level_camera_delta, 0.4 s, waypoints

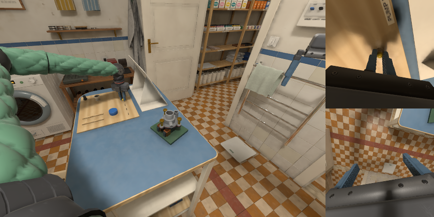R 405 157 312, 0 100 -1, -77 0 64, 110. L -290 489 796, 0 100 0, 98 0 -20, 15. Base. Head 26 36. Camera 1372, 0 59 81, 100 0 0

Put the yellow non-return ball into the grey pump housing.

R500500500 L506432472500500500498
